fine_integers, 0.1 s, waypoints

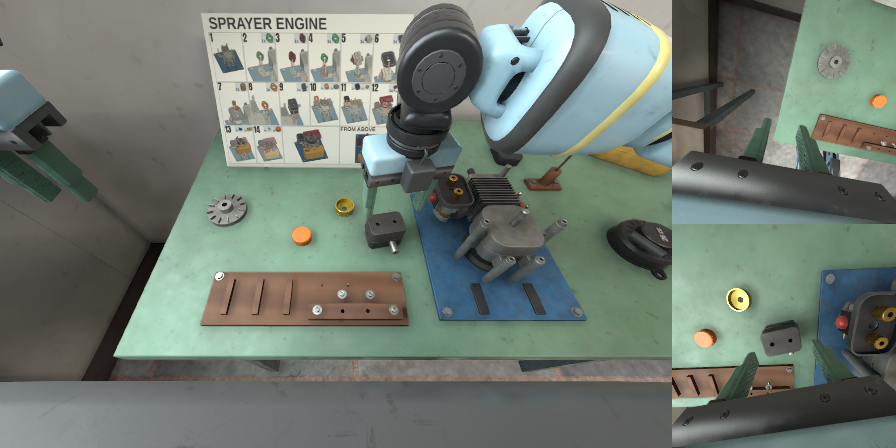R 467 -92 94, 0 0 -100, 19 -98 0, 74. L 413 320 188, 0 0 -100, 0 -100 0, 36. Base. Head 0 54. Camera 211 0 401, 58 0 -81, 0 -100 0
46745,-9249,9392,31272,2934,-18,7421,41321,31951,18790,-31392,30,-61,3565,0,0,0,3,9508

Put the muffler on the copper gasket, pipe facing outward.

46606,-8813,7967,31327,2948,22,7421,41314,31892,18761,-31394,29,-61,3565,-48,50,0,58,9434
